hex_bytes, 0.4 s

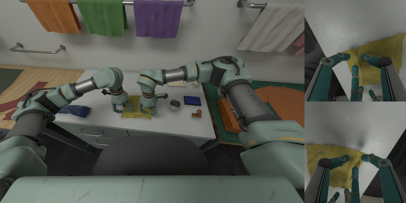R -18 510 328, 0 100 0, -33 0 -94, 34, tips 0 -25 147, 22 13 147, -21 12 147. L -169 509 343, 1 100 -1, -20 1 98, 30, tips 0 24 147, 20 -11 147, -20 -11 147. Base. Head 0 52. Camera 973, 0 79 62, 100 0 0

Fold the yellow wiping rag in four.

7906656FC7FC804624C598008008008008008007FF8007F47C7962719808806A22C72800800800800800800800800800800800800800800
